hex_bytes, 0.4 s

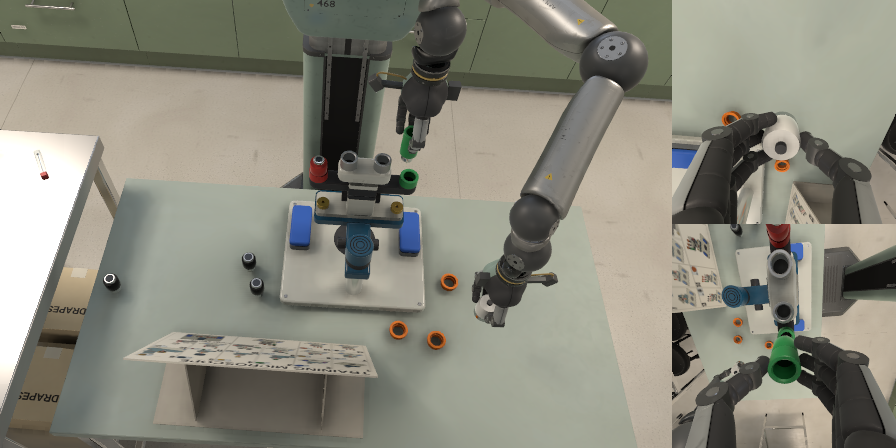R 180 783 699, -1 100 -3, 4 3 100, 30, tips 0 -24 144, 23 20 146, 0 24 147, -23 21 146. L 361 1040 480, 0 100 1, -3 1 -100, 35, tips 0 25 145, 23 -17 145, 0 -28 147, -23 -17 145. Base. Camera 1182, 4 84 54, 100 -5 0

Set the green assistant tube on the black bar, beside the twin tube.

776805A02800800800E098008008008008008008008008008008008007FB804801800800800D63800800800800800800800800800800800800800800800
